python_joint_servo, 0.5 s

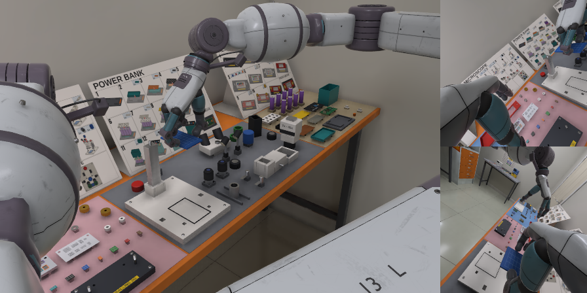R joints 115 26 -87 89 105 -60 -34, 736 97 194, 1 -1 -100, -3 100 -1, 29, tips 24 24 136, 25 92 136, 9 56 79. L joints 98 75 -65 107 79 -60 12, 726 419 224, 0 0 -100, -94 34 0, 119, tips 22 14 152, 30 -130 154, 6 -130 154. Torso joints 405. Base. Camera 129 645 608, 59 -66 -47, -75 -66 -2
right.servo_j([2.007, 0.460, -1.510, 1.552, 1.834, -1.039, -0.602])
right.gripper.move(0.029)
right.move_thumb(0.024, 0.024, 0.136)
right.move_index(0.025, 0.092, 0.136)
right.move_middle(0.009, 0.056, 0.079)
left.servo_j([1.718, 1.316, -1.130, 1.862, 1.383, -1.043, 0.207])
left.gripper.move(0.119)
left.move_thumb(0.022, 0.014, 0.152)
left.move_index(0.030, -0.130, 0.154)
left.move_middle(0.006, -0.130, 0.154)
torso.move(0.405)
base.move(0.000, 0.000, 0.000)

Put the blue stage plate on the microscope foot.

right.servo_j([1.905, 0.444, -1.596, 1.639, 1.676, -0.880, -0.488])
right.gripper.move(0.014)
right.move_thumb(0.024, 0.030, 0.135)
right.move_index(0.025, 0.087, 0.135)
left.servo_j([1.719, 1.316, -1.130, 1.863, 1.382, -1.043, 0.208])
